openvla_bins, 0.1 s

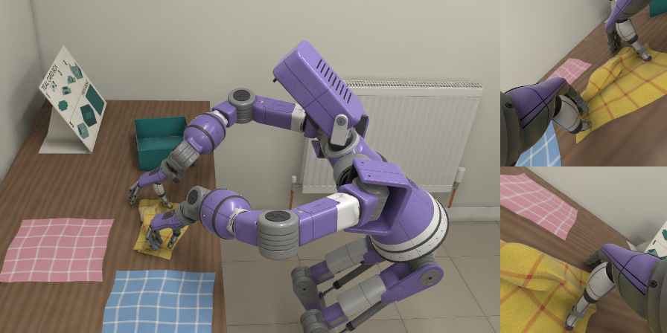R -324 120 1712, -10 84 54, -99 -15 4, 96, tips 14 -18 120, 21 104 125, 4 107 126, -13 107 122. L -248 222 1540, -13 83 54, 97 23 -11, 15, tips 15 -31 125, 21 -62 125, 4 -62 125, -12 -63 122. Base. Camera 1051, 6 -84 -54

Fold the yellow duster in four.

128 128 128 128 128 128 255 128 128 128 128 128 128 128 128 128 128 128 128 128 129 129 128 128 128 41 128 128 128 128 128 128 128 128 128 128 128 128 128 128 128
